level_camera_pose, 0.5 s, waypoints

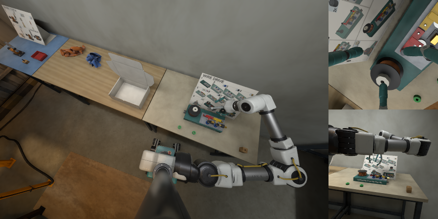R 372 770 314, -20 92 33, -38 24 -89, 77, tips 0 -45 200, 39 22 199, -39 22 199. Base. Camera 957, -1 93 36, 100 1 0
R593692328480592533462524411077t500500500i500500500m500500500 B500500500

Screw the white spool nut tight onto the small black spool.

R621688324465573559500563422097t500491500i508505500m491505500
